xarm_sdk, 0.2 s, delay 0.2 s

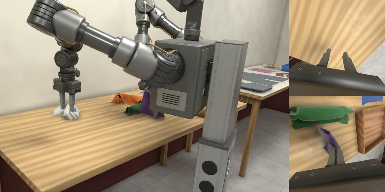R 309 -244 937, -16 -48 -86, -26 -82 50, 2. L 479 252 961, 0 0 -100, -100 1 0, 39. Base. Camera -280 1061 1346, 42 -86 -28, -89 -46 7
right.set_servo_cartesian([308.7, -243.7, 937.0, 149.7, 0.2, -17.5])
right.set_gripper_position(18)
left.set_servo_cartesian([478.7, 252.3, 961.0, 179.7, -0.1, -90.6])
left.set_gripper_position(301)
base.move(0.0, 0.0, 0.0)

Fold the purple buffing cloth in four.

right.set_servo_cartesian([316.1, -222.3, 913.3, 149.8, 0.2, -17.5])
right.set_gripper_position(3)
left.set_servo_cartesian([479.1, 251.2, 961.2, 179.7, 0.0, -90.6])
